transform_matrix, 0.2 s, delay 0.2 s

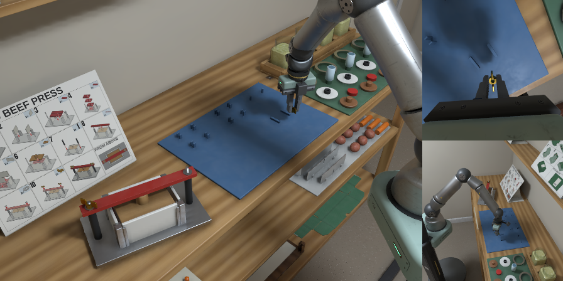R 239 -468 72, 0 0 -100, -99 -17 0, 16. Base. Camera 624 676 892, -7 -77 -63, -99 10 -1
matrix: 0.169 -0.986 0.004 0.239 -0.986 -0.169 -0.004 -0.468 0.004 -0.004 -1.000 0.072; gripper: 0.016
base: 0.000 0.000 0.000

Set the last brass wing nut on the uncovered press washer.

matrix: 0.364 -0.931 0.005 0.304 -0.931 -0.364 -0.005 -0.410 0.006 -0.003 -1.000 0.114; gripper: 0.000
